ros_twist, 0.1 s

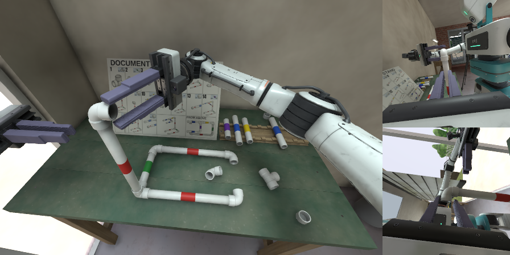R 392 82 366, -71 70 0, -1 -1 -100, 46. L 421 217 302, -24 -97 0, -97 24 0, 12. Base. Head -10 44. Camera 151 -14 537, 71 -12 -69, -17 -98 0

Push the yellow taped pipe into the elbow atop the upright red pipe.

right_twist: {linear: {x: 0.044, y: -0.054, z: -0.001}, angular: {x: 0.00, y: 0.00, z: 0.00}}
right_gripper: {position: 0.046}
left_twist: {linear: {x: 0.000, y: 0.000, z: 0.000}, angular: {x: 0.00, y: 0.00, z: 0.00}}
left_gripper: {position: 0.012}
cmd_vel: {linear: {x: 0.000, y: 0.000}, angular: {z: 0.00}}
head: {pan: 0.00, tilt: 0.00}
